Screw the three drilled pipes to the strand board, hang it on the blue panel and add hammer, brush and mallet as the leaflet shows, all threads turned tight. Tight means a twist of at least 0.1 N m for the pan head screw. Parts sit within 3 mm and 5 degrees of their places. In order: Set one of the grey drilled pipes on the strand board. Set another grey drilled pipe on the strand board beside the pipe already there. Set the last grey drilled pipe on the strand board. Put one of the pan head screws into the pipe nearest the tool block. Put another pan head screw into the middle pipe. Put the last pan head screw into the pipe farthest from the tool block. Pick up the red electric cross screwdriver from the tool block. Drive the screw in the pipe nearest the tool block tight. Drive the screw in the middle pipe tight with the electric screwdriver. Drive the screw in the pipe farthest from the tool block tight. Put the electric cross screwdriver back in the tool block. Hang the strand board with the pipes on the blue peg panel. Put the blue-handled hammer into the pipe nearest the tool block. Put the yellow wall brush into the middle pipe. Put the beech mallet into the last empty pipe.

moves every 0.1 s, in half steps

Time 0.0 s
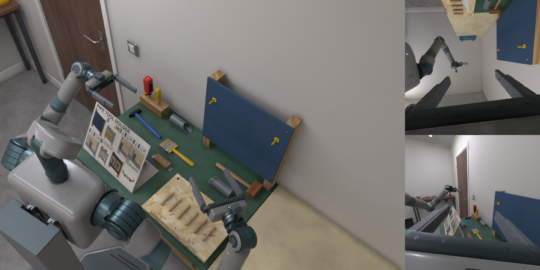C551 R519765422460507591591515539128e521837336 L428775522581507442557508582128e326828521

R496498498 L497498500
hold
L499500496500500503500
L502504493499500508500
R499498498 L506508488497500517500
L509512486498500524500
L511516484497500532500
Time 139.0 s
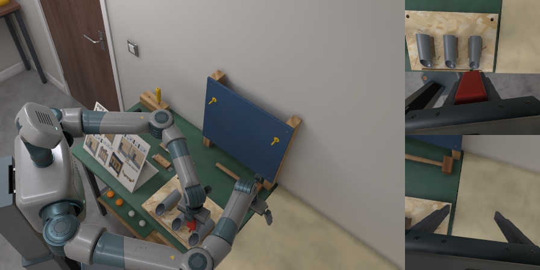C551 R576838421532594511575481436128e508772342 L507850411500600500586499448042e469771486

L456456614
L448470633500502500500
L447476639
L446478641501504503500
L444480640
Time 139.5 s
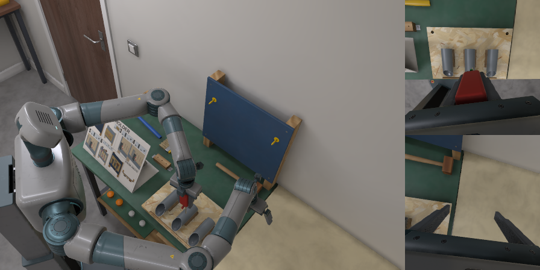C551 R576838421533594510575481436128e508772342 L498844436501600499585499447042e464766511

L444478640501504503500
L444478640
L446478641
L446480641502502501500
L446480641e415484614
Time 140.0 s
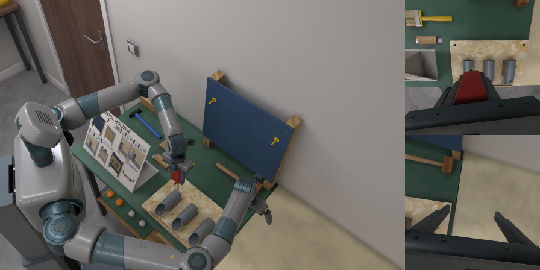C551 R576838421533594511575481436128e508772341 L488841464500600500584499446042e451764537

L446480641502504501500e408484610
L446478641e401484606
L445478638e394488603
L445480638502502501500e393492594
L445480638502502501500e386492589
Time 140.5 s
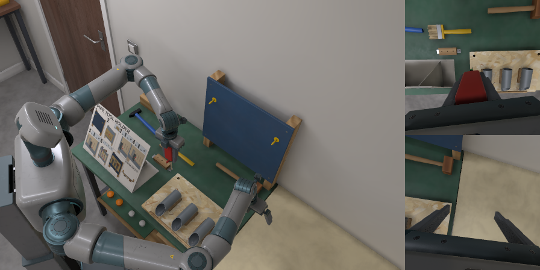C551 R576838421533594510575481436128e508772341 L478837491500600500583500444042e431761558

L447478639502504501500
L447478639
L447478639
L445480638500502500500
L446482636500502500500e379502552
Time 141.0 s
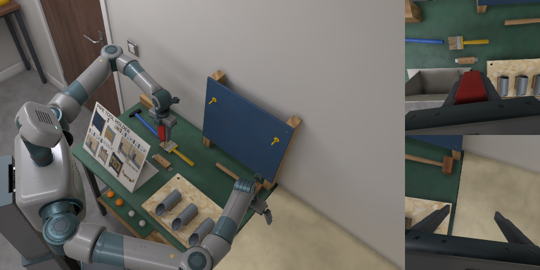C551 R575838421533594510575481436128e508772342 L468834518500600499582500442042e406761573

L448482637e385498542
L450484638502504501500
L450486638
L450488638
L451490639503502499500
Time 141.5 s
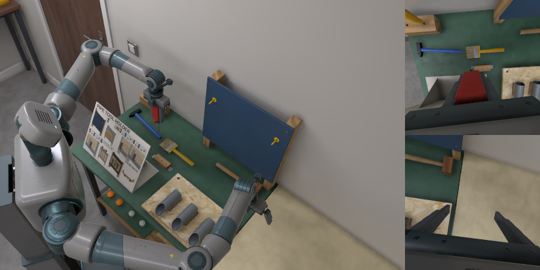C551 R575838421533594510575481436128e508772342 L459831546500600499580500441042e383761581

L451490639
L451492639503502499500e422504508
L452492638502502501500
L452492638502504501500
L452492638
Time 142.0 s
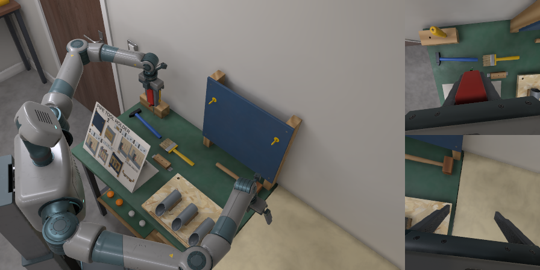C551 R575838421533594510575481436128e508772342 L450831574500600499579500439042e366763583

L452492638
L452492638503502499500
L454494639503502499500
L457500638
L461510638502502501500e501500498
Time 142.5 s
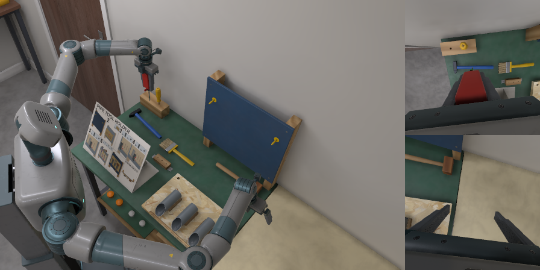C551 R575838421533594510575481436128e508772342 L441831602500600499578500438042e358765583

L467526637502504501500e519498500
L475538635
L481552629
L485560620503502499500
L490570592
